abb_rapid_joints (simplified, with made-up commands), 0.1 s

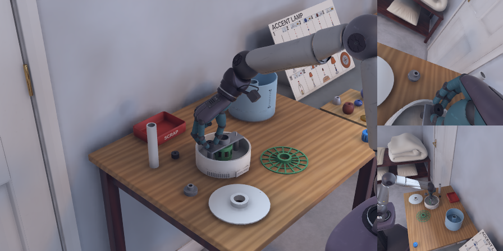R joints 4 25 7 92 38 53 -86, 552 114 98, 0 -2 -100, 39 92 -2, 15, tips 15 31 124, 24 61 125, 5 63 125, -10 43 56, -22 42 51. Torso joints 488. Base. Camera -273 967 867, 63 -59 -52, -69 -72 -2
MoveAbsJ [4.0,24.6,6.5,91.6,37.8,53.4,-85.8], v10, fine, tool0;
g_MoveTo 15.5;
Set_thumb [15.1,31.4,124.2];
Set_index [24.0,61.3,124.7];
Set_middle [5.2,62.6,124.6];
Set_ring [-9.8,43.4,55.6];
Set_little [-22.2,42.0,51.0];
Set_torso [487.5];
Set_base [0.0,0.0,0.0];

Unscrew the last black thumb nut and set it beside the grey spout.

MoveAbsJ [7.1,34.9,11.9,76.6,30.9,76.3,-106.0], v600, fine, tool0;
g_MoveTo 0.6;
Set_thumb [15.3,47.0,119.2];
Set_index [22.6,54.8,122.7];
Set_middle [5.8,56.5,122.5];
Set_ring [-9.9,42.7,55.6];
Set_little [-21.6,41.2,50.7];
Set_base [0.1,0.0,0.0];
